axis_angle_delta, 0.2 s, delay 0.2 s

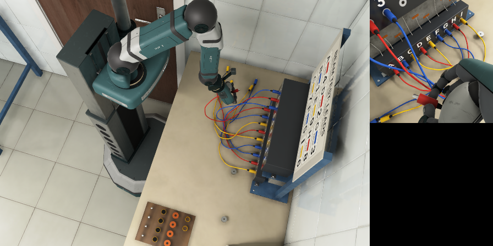R 422 239 1026, 9 73 -67, 57 -59 -57, 1, tips 18 35 105, 20 57 107, 6 45 63. Base. Camera 575 -499 2420, -18 33 -93, 88 47 -1

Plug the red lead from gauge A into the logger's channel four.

position: 8.8 -4.1 3.8; rotation: 0.11 0.36 -0.92 22.2; gripper: 0.0; thumb: 0.2 1.5 -0.8; index: 0.2 -1.5 -1.0; middle: 0.0 0.0 0.0
